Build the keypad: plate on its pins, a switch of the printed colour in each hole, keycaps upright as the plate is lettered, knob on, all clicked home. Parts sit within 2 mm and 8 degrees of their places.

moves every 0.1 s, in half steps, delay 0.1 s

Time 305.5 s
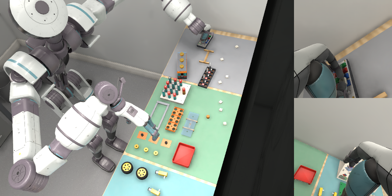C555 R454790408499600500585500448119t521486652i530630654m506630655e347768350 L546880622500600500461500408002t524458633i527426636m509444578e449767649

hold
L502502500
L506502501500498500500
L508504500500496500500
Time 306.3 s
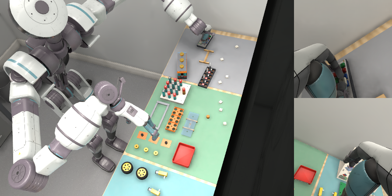C555 R454789408499600500585500448119t521486652i530630654m506630655e347768350 L547882622500600500462500407002t524458633i527426636m509444578e451767648

L500508500
L500508500
L500506500
hold
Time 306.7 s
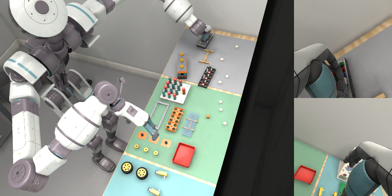C555 R454789408499600500585500448119t521486652i530630654m506630655e347768350 L547883622500600500462500407002t524458633i527426636m509444578e451768647

hold
Lt501496498i501504498
L500500500t499500500i500501500
Lt500501500i500499500
L500498500
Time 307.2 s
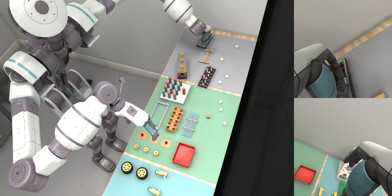C555 R454789408499600500585500448119t521486652i530630654m506630655e347768350 L547883622500600500462500407003t524458633i527426636m509444578e451768647

L500494500t500502500i500498500
L502490498502498500500m500501504
L502490498m500502509
Lt501497500i500502500m500502514
